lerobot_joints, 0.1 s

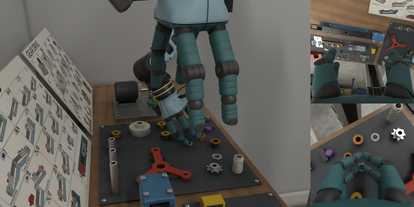R joints 28 43 -63 84 81 -78 -24, 317 -183 881, -43 33 -84, 62 78 -1, 0, tips 18 -6 130, 19 7 130, -19 11 131, -19 -13 132. L joints 72 40 -70 98 -102 100 -36, 488 163 1156, 0 0 -100, 0 -100 0, 112, tips 19 66 131, 19 -66 131, -19 -66 131, -19 66 131. Torso joints 901. Base. Camera 627 473 1286, -28 -88 -39, -95 31 -2
{"right_j1.pos": 27.9, "right_j2.pos": 43.4, "right_j3.pos": -62.8, "right_j4.pos": 83.6, "right_j5.pos": 81.4, "right_j6.pos": -77.8, "right_j7.pos": -23.7, "right_grip.pos": 0, "right_thumb_x.pos": 18.5, "right_thumb_y.pos": -5.9, "right_thumb_z.pos": 130.0, "right_index_x.pos": 18.6, "right_index_y.pos": 6.6, "right_index_z.pos": 130.1, "right_middle_x.pos": -18.6, "right_middle_y.pos": 10.5, "right_middle_z.pos": 131.4, "right_ring_x.pos": -18.6, "right_ring_y.pos": -13.3, "right_ring_z.pos": 132.1, "left_j1.pos": 72.4, "left_j2.pos": 40.1, "left_j3.pos": -69.9, "left_j4.pos": 98.0, "left_j5.pos": -102.3, "left_j6.pos": 100.1, "left_j7.pos": -35.5, "left_grip.pos": 100, "left_thumb_x.pos": 18.6, "left_thumb_y.pos": 66.1, "left_thumb_z.pos": 131.0, "left_index_x.pos": 18.6, "left_index_y.pos": -66.1, "left_index_z.pos": 131.0, "left_middle_x.pos": -18.6, "left_middle_y.pos": -66.1, "left_middle_z.pos": 131.0, "left_ring_x.pos": -18.6, "left_ring_y.pos": 66.2, "left_ring_z.pos": 131.0, "t1.pos": 901.2, "forward.pos": 0.0, "left.pos": 0.0, "turn_left.pos": 0.0}

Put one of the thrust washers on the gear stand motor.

{"right_j1.pos": 27.9, "right_j2.pos": 43.5, "right_j3.pos": -62.7, "right_j4.pos": 83.9, "right_j5.pos": 81.6, "right_j6.pos": -77.8, "right_j7.pos": -23.7, "right_grip.pos": 0, "right_thumb_x.pos": 18.4, "right_thumb_y.pos": -5.0, "right_thumb_z.pos": 129.5, "right_index_x.pos": 18.6, "right_index_y.pos": 3.7, "right_index_z.pos": 129.2, "right_middle_x.pos": -18.6, "right_middle_y.pos": 3.5, "right_middle_z.pos": 128.6, "right_ring_x.pos": -18.6, "right_ring_y.pos": -4.3, "right_ring_z.pos": 129.1, "left_j1.pos": 72.4, "left_j2.pos": 40.0, "left_j3.pos": -69.9, "left_j4.pos": 97.9, "left_j5.pos": -102.3, "left_j6.pos": 100.1, "left_j7.pos": -35.6, "left_grip.pos": 100, "left_thumb_x.pos": 18.6, "left_thumb_y.pos": 66.1, "left_thumb_z.pos": 131.0, "left_index_x.pos": 18.6, "left_index_y.pos": -66.1, "left_index_z.pos": 131.0, "left_middle_x.pos": -18.6, "left_middle_y.pos": -66.1, "left_middle_z.pos": 131.0, "left_ring_x.pos": -18.6, "left_ring_y.pos": 66.2, "left_ring_z.pos": 131.0, "t1.pos": 901.0, "forward.pos": 0.1, "left.pos": 0.1, "turn_left.pos": 0.0}
